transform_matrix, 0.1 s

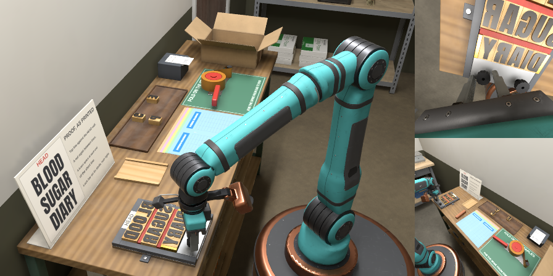R 565 234 48, 0 0 -100, 8 -100 0, 38. Camera 662 1046 942, -13 -81 -57, -99 14 2
matrix: 0.997 0.079 -0.005 0.565 0.079 -0.997 -0.001 0.234 -0.005 0.001 -1.000 0.048; gripper: 0.038

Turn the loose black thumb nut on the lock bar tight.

matrix: 0.997 0.081 -0.006 0.565 0.081 -0.997 -0.001 0.234 -0.006 0.001 -1.000 0.048; gripper: 0.018
